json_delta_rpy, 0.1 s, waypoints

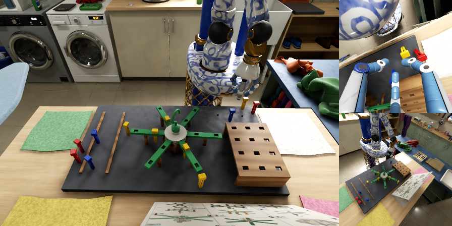R 319 65 115, 0 -1 -100, 82 57 0, 32, tips 0 -25 147, 21 12 147, -21 12 147. Base. Camera 965 -214 614, -73 -2 -69, -2 100 -1

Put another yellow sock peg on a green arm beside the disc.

{"arm": {"position": {"x": -4.4, "y": 20.8, "z": -0.8}, "rotation": {"roll": 0.6, "pitch": -0.2, "yaw": -1.3}, "grip": 0.23, "thumb": {"thumb_x": 0.0, "thumb_y": 0.2, "thumb_z": -0.1}, "index": {"index_x": 0.1, "index_y": 0.0, "index_z": 0.0}, "middle": {"middle_x": 0.3, "middle_y": -0.1, "middle_z": -0.8}}, "base": {"forward": 0.0, "left": 0.6, "turn_left": 0.0}}
